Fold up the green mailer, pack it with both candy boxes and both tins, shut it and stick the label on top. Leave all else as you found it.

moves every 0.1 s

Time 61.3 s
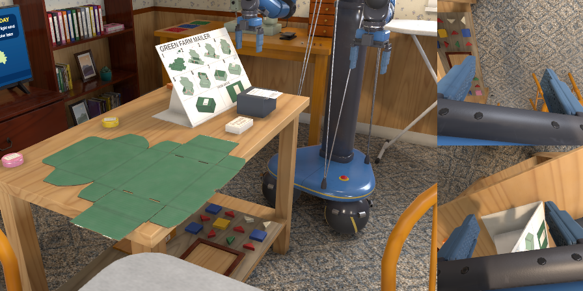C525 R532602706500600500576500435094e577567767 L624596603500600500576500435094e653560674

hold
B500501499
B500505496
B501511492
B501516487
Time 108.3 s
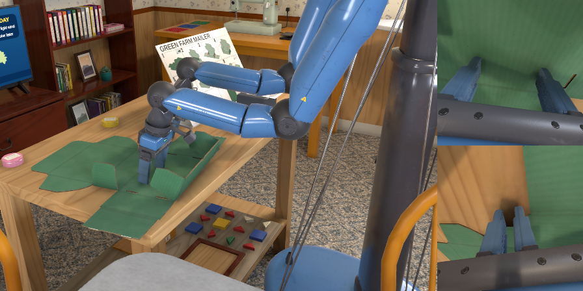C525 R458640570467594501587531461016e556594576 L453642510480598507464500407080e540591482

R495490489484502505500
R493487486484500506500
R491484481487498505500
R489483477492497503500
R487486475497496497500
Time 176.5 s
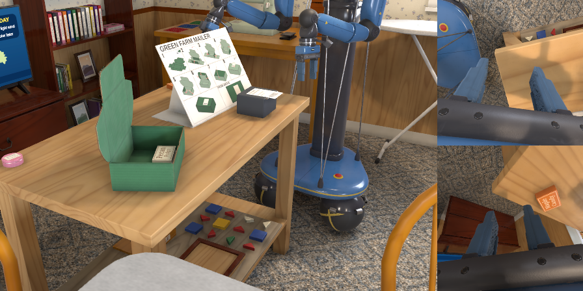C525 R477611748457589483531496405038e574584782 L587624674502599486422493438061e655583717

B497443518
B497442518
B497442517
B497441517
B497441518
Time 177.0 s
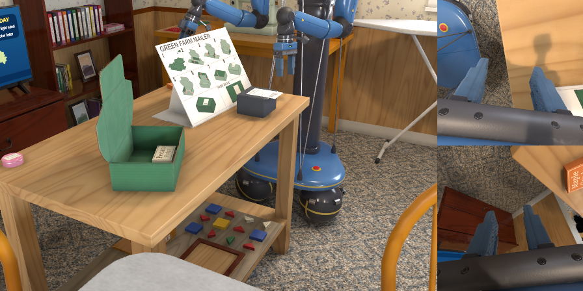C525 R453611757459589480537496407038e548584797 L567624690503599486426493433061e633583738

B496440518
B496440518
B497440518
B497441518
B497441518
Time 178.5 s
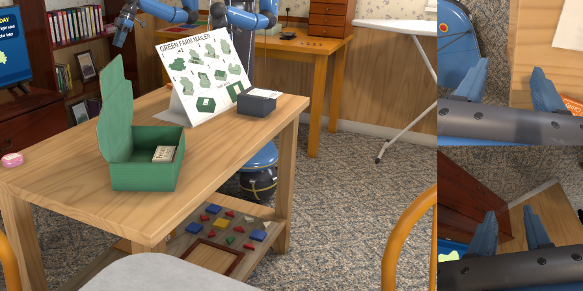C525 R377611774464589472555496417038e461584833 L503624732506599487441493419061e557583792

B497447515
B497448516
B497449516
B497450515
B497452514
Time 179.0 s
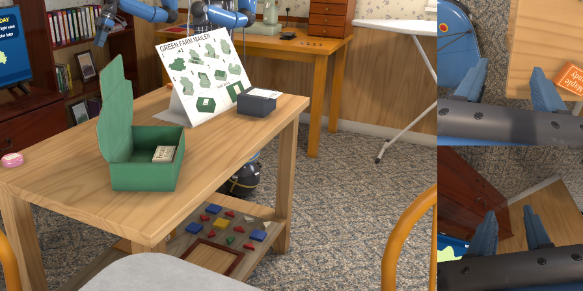C525 R354611776465589470560496420038e435584840 L482624742507599487446493416061e532583805

B497453514
B498454514
B498455513
B498457513
B497459512
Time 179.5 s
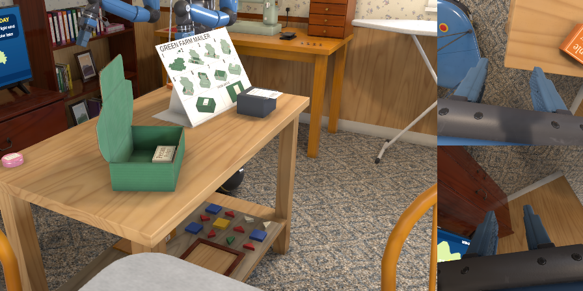C525 R334611777467589468564496424038e411584845 L463624749508599488451493413061e510583815

B497461512
B497462511
B498464511
B498465511
B498467510
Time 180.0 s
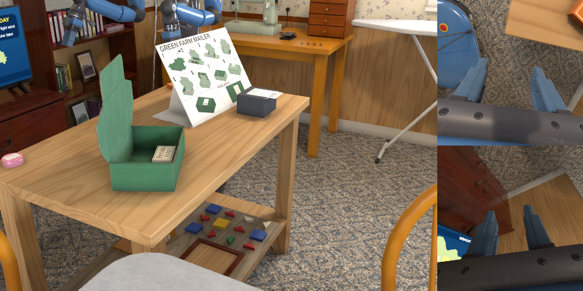C525 R317611777469589466568496427038e391584848 L448624755508599488454493411061e492583822

B498469509
B499471508
B499473508
B498476508
B498477507
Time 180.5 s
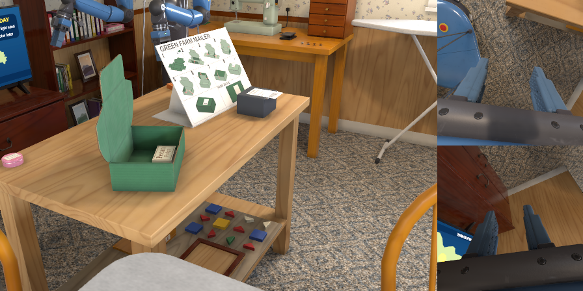C525 R304611776470589466570496429038e377584850 L436624758509599488457493410061e478583827

B499479506
B499481505
B499484505
B499486505
B499488504
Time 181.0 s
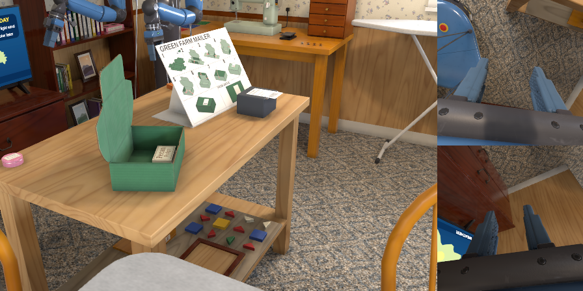C525 R296611776470589465572496430038e367584851 L428624760509599488459493409061e469583830

B499490503
B499492502
B500494502
B500496501
hold
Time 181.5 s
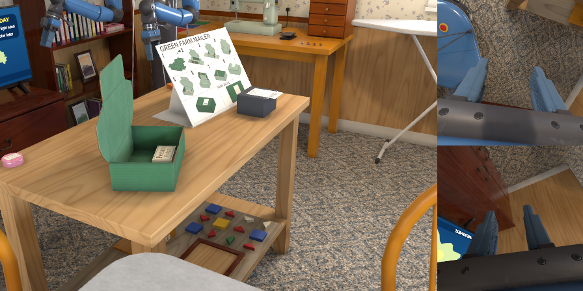C525 R293611775471589465572496431038e363584851 L425624761509599488460493409061e465583832

hold
hold
B501498503
B506492511
B513485522
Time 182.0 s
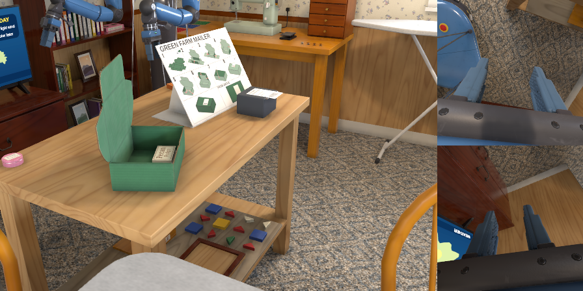C525 R294610773471589464573496432038e362584849 L426624761509599488461493408061e464583831

B520477534
B525470545
B531464554
B535461561
B538458566
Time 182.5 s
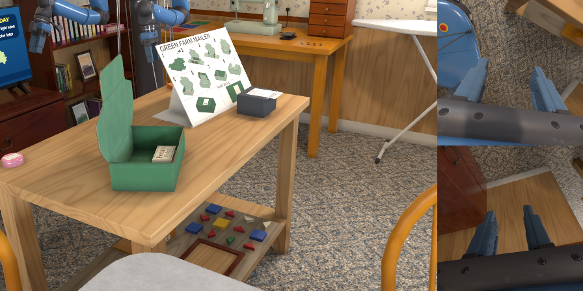C525 R293611739478589459584496446038e348584826 L425624750511599490478493403061e451583827

B540456571
B542455573
B541455571
B539456568
B537459564
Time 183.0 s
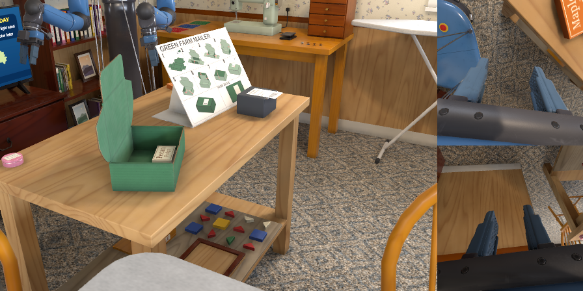C525 R306611688490589455596496471038e335584787 L430624735513599494505493400061e434583816

B533464558
B528469550
B522474541
B516481530
B509488518
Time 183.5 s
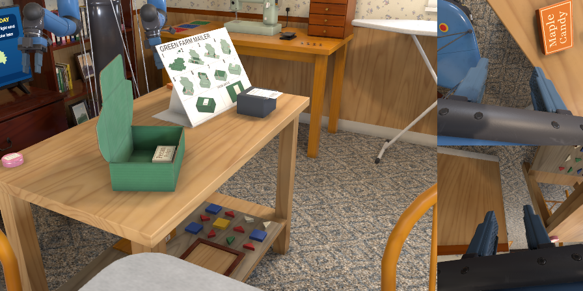C525 R322611657498589454599496488038e332584760 L436624725514599496523493403061e425583806

hold
hold
hold
hold
hold
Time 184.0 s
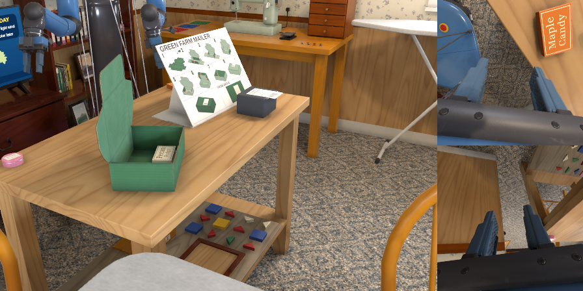C525 R323611657498589454599496489038e332584759 L436624726514599496524493403061e425583806

hold
hold
hold
hold
hold
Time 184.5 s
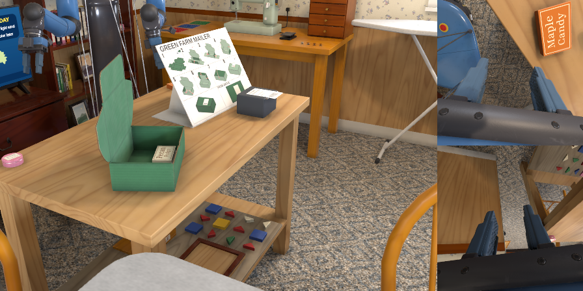C525 R323611656498589454599496489038e332584759 L436624726514599496524493403061e425583806

B501499501
B504495508
B511487520
B519478533
B527470545
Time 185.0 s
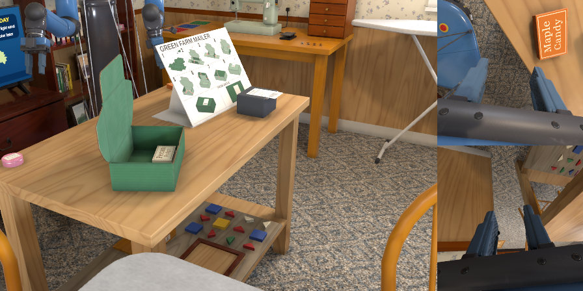C525 R330610649501589453600496495038e333584750 L438624724514599496530492405061e422583802

B532465555
B536461562
B539458566
B540457568
B539459567
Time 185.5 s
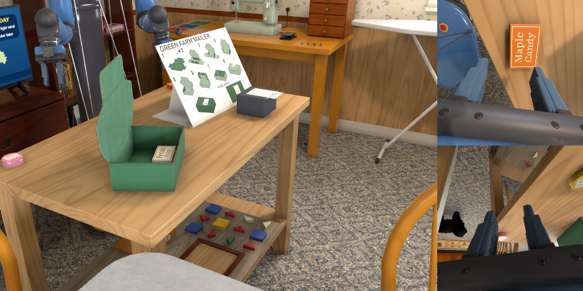C525 R360611614512589456598496519038e339584714 L448624713515599500551493414061e414583786

B536462563
B533465556
B527470547
B520477537
B513485524
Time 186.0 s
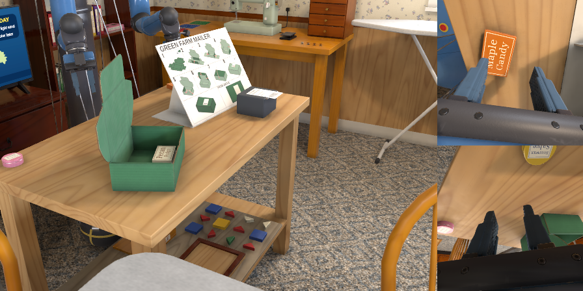C525 R393612591520589459593496538038e352584687 L459624706514599504567493426061e411583772

B506493511
hold
hold
hold
hold
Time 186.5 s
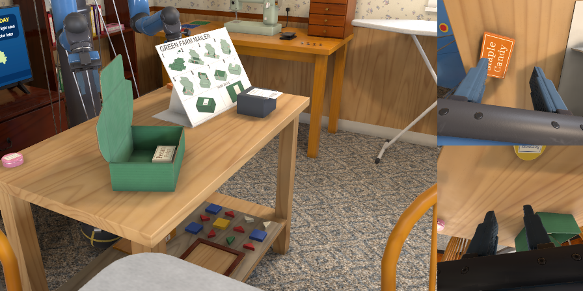C525 R396611591521589459592496540038e353584685 L460624707514599503569493428061e411583771

hold
hold
hold
hold
R490503490500505500533 L501502507496501507509
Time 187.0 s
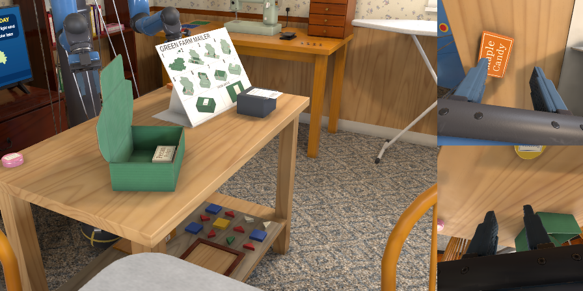C525 R396611591521589459592496540038e353584684 L460624706514599504569493428061e411583771

R480508476501511501500 L502506513491503515500
R472512465502515501500 L502508518487504521500
R465514458502518501500 L502508520484504523500
R461516455503520502500 L502506518486503520500
R460516454503521502500 L501504514489502515500
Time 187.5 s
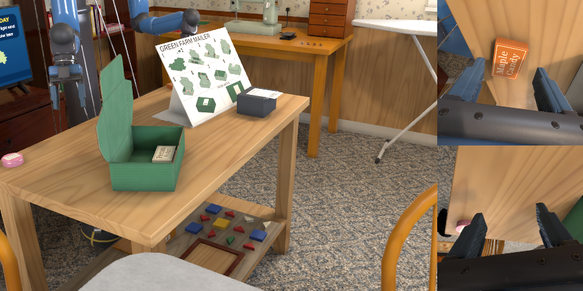C525 R380618571508591459599497511071e357583671 L461628716478596480565499424070e411584775

R460515454502521501500 L501501507494501508500
R460514455502520501500 L500500502
R460514456502519501500
R462513459502518502500
R470510467501515501500
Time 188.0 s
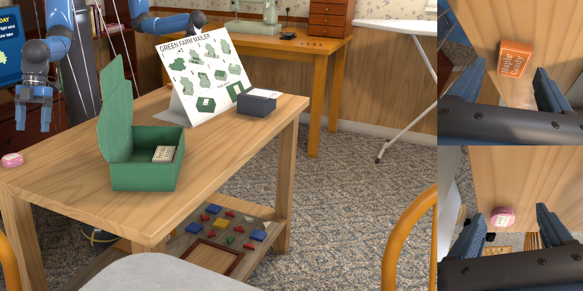C525 R359626547491593463597499475071e357576648 L461628717471593475565500424070e411583775

R479507477500511501500
R489503488500506501500
hold
hold
hold
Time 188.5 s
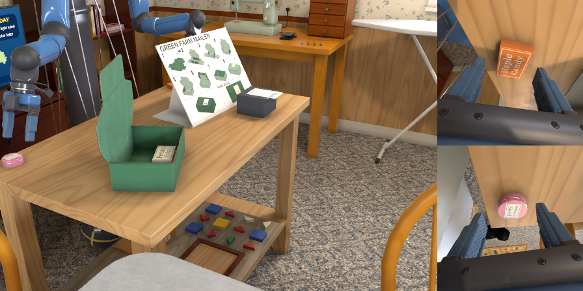C525 R353628540486593465593500464071e356573641 L461628718472593475565500424070e411583775

R498510494 L500505495500502500500
R496519487 L499511490501503500500
R494523484 L495515489
R494522483 L491517491
R495519487 L489518492
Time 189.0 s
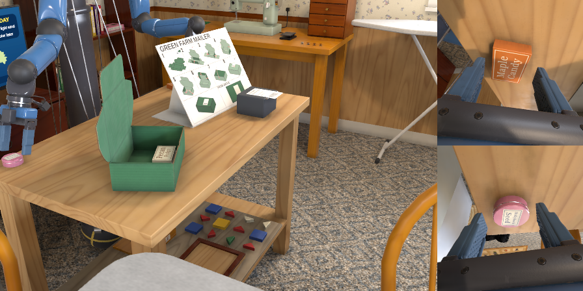C525 R351638534486593465593500464071e356568633 L459634713471593477563501422070e412583774

R496513491 L489517493
R498507496 L491514494
L494510495
L497506498
R500499500
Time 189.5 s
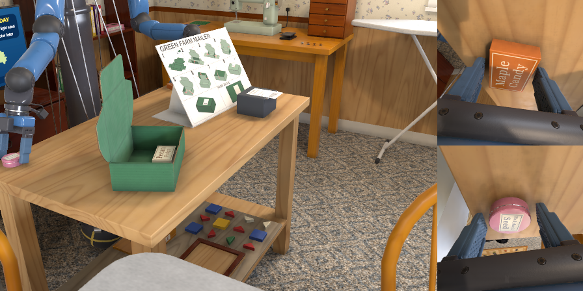C525 R350641531486593465593500465071e355565629 L455641710471593477563500422070e411584774

hold
R499500500500500499497 L500499500499500500497
R500500500500500500496 L500499500500500500496
R500499500500500500500
hold
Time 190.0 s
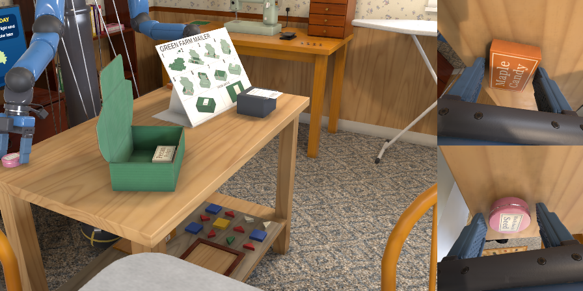C525 R350641531487593465594500465067e355565629 L455641710471593477563500422067e411584774

R500500500500500500497
L500500500499500500497
R500500500500500500497
L499500500500500500497
R500499500500500500497
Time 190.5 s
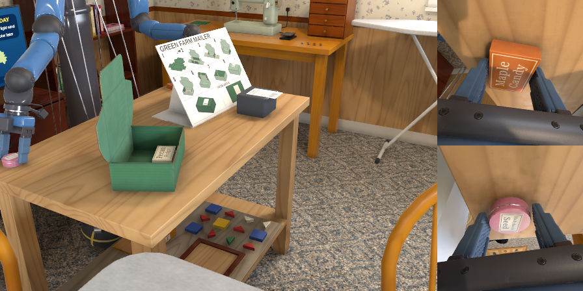C525 R350641531487593465594500465061e355565629 L455641710471593476563500422060e410584774

L500499500500500500497
R500500500500500500497
L500500500500500500497
R500500501500500500497
L500500500500500500497
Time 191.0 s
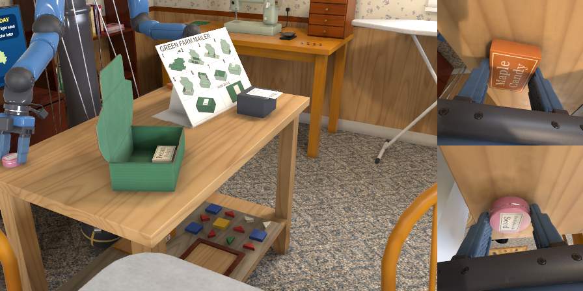C525 R350641531487593465593500465055e355565629 L455641710471593477563500422055e410584774

R500500500
hold
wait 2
R500484500 L500487500
R503467501500499500500 L501475499
R515457505501496501500 L505469495498501495500
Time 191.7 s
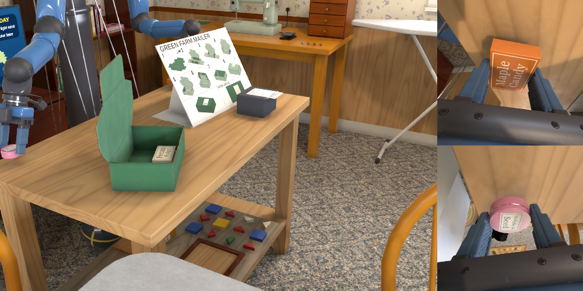C525 R351632532487593465594500466055e356567631 L456634710472593476563499422054e411584774

R529454510502493502500 L509469491496502490500
R541455515502490503500 L512475488495502488500
R548459518502489503500 L513484487495502488500
R553464519501489503500 L509492491496502492500
R554466519501489503500
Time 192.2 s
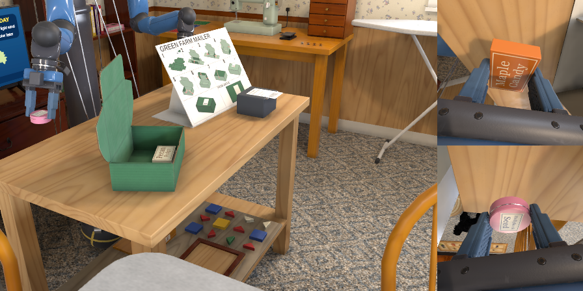C525 R375609541489593465599506484055e363570637 L461625704488595470558482420054e410584775

R554467520501489503500 L500500500500500500500
R554467521501488503500
R554466521501488503500
R554465521501488503500
R555466521501489502500
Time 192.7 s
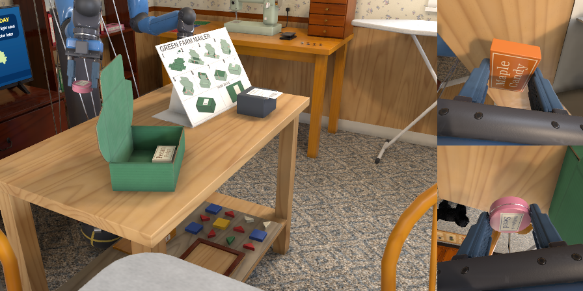C525 R404591552491593464599512506055e375569639 L461625704488595470558482421054e410584775

R555468521501489502500
R556468518500488502500
R556468515499488502500
R557469510499488502500
R558470505500488502500
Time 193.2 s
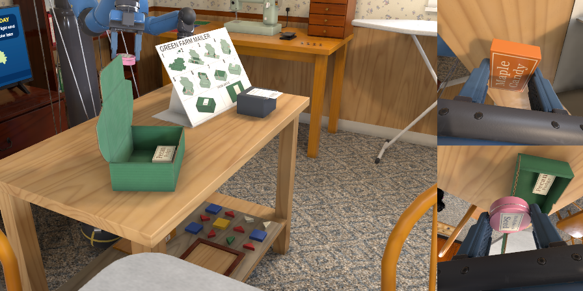C525 R436573560496592461595516528055e392561637 L461625704488595470558482421054e410584775

R557470500501488503500
R553470497502489504500
R543475496502491503500
R531481497502493502500
R515490499
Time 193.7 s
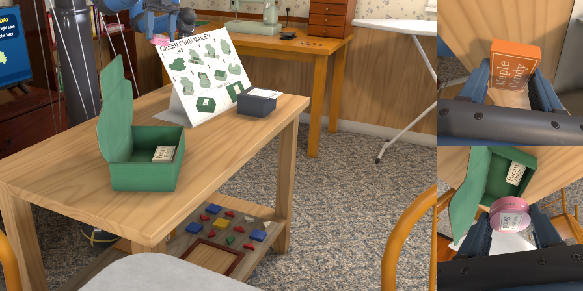C525 R459561559496593464587521544055e409542630 L461625704488595470558482421054e410584775

hold
R499500500
hold
hold
hold
B500501499
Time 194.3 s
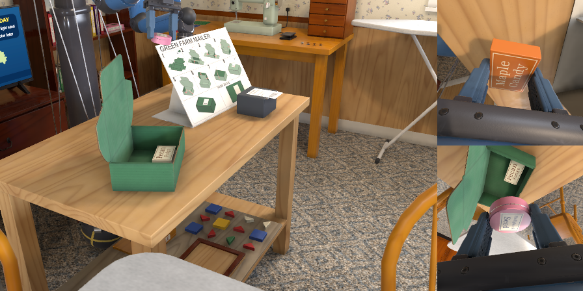C525 R460561559497593464588520544055e410541630 L461625704488595470558482421054e410584775

B498504496
B496508491
B494513485
B492517480
B490521476
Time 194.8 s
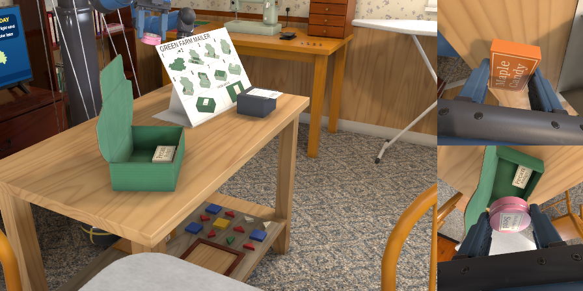C525 R450561561495593464590520539055e405541634 L459625706487595471554482418054e412584778

B488525472
B487529468
B485532464
L500499501 B484536460
B483539456
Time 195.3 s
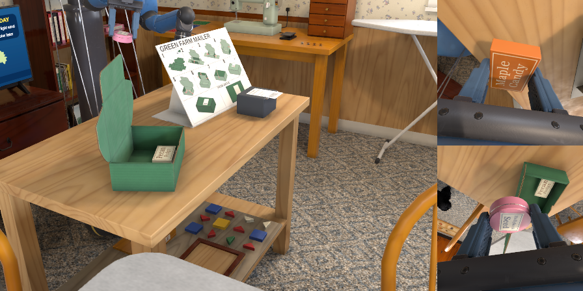C525 R427561570490593465594520527055e393541648 L456625712483595473542482411054e418584790

B481542452
B480545449
B479547447
B479549445
B478551443
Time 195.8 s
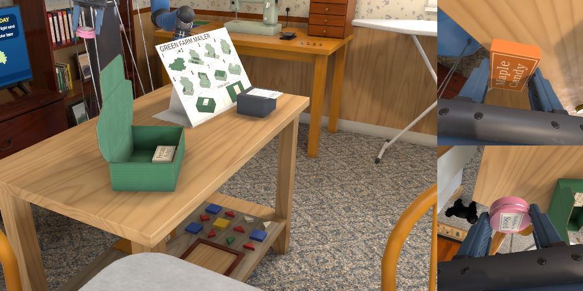C525 R396561589483593468598520507055e378541671 L453625722478595477523482404054e431584805

B478552441
B477553440
B477554440
B477554440
B477554439
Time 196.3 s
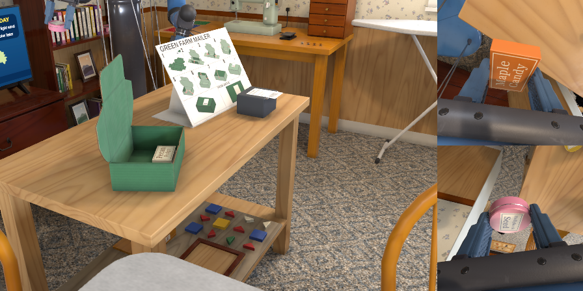C525 R365560617476593473597520484055e368541701 L452625734473595483500482402054e450584819

B477554439
B477553441
B478552442
B478550443
B479548445
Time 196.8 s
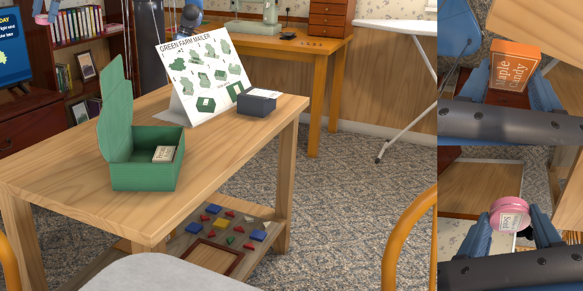C525 R343560651471593479591520463055e364541732 L453625745470595489478482404054e470584829

B479547448
B481544451
B482541453
B483538456
B484535461
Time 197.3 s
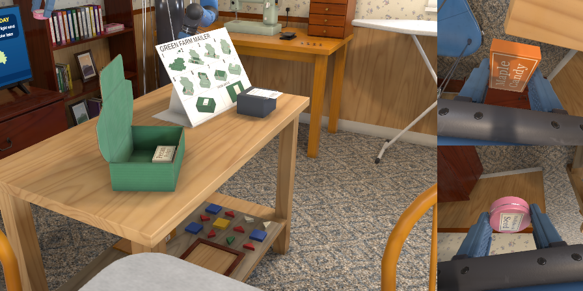C525 R331560681467593484583520447055e366541758 L456625753468595495461482410054e489584833

B485532465
B487527469
B489523473
B491520477
B493516482
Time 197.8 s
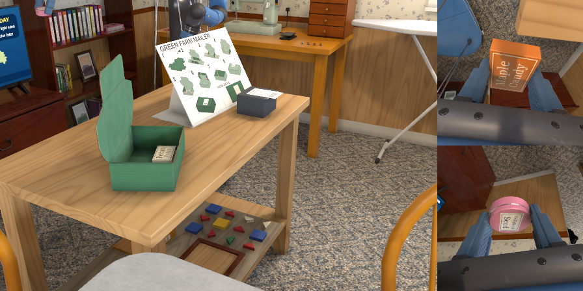C525 R326560699466593488576520439055e370541773 L459625758468595498452482414054e501584834

B495511487
B496507492
B498503496
B500502498
B501504498
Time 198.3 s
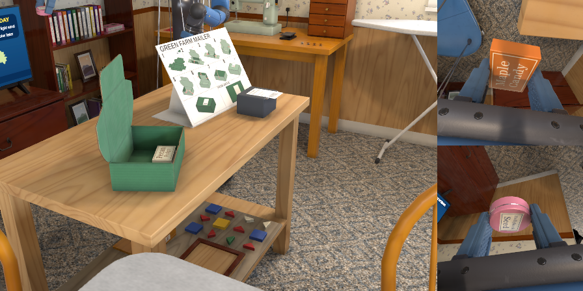C525 R325560703466593489575520437055e371541777 L459625759468595499450482415054e504584834

B501508497
B501512496
B501516495
B501519493
B502522491
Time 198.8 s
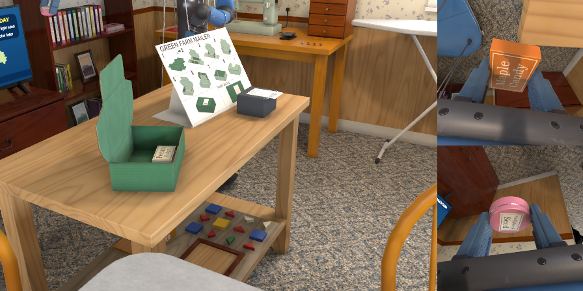C525 R330560704465593490574520435055e376541777 L465625757468595500448482416054e510584832

B503524490
B503527489
B503531488
B503535487
B504537486
